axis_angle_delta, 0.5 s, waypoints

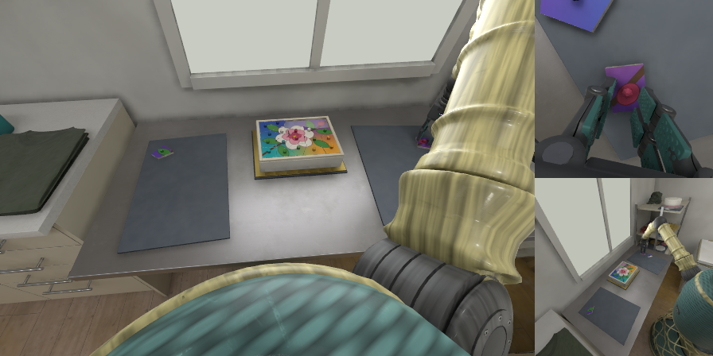R 391 -986 820, -1 -1 -100, 96 30 -1, 31. Base. Head -32 50. Camera 116 -66 1431, 55 -32 -77, -52 -85 -2

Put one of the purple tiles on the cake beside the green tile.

position: 0.0 -0.2 -0.2; rotation: 0.66 0.11 -0.74 0.2; gripper: 0.9
base: 0.0 0.0 0.1
